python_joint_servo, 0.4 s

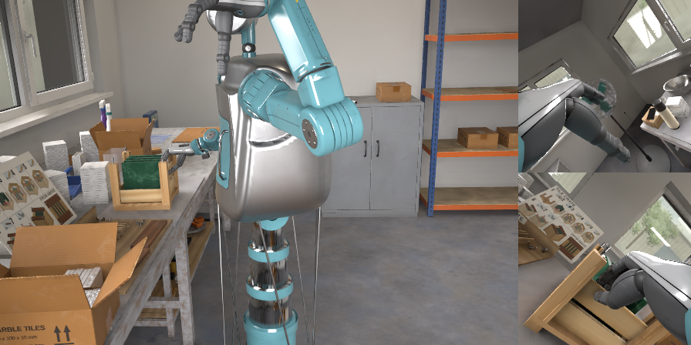R joints -31 12 52 110 79 -38 -50, 280 -546 142, 50 -11 -86, 84 -18 51, 5, tips 14 37 124, 24 57 126, 7 57 126. L joints -47 76 128 127 65 -115 38, 215 563 631, 40 32 -86, -57 -64 -51, 96, tips 15 12 123, 21 -106 124, 4 -106 125. Torso joints 409. Base. Camera 296 1397 666, -19 -94 -27, -98 20 -3
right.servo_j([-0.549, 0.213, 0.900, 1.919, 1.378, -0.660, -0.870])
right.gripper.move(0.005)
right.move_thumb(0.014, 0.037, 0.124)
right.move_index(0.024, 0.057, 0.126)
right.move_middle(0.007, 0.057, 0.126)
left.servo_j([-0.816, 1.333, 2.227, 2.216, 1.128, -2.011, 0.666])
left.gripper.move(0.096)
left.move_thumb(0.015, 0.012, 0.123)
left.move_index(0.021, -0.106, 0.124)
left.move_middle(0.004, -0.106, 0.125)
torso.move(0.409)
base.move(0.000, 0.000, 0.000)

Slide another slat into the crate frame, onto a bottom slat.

right.servo_j([-0.532, 0.207, 0.877, 1.866, 1.420, -0.641, -0.947])
right.gripper.move(0.000)
right.move_thumb(0.017, 0.049, 0.120)
right.move_index(0.023, 0.050, 0.123)
right.move_middle(0.006, 0.049, 0.122)
left.servo_j([-0.817, 1.333, 2.225, 2.217, 1.127, -2.010, 0.668])
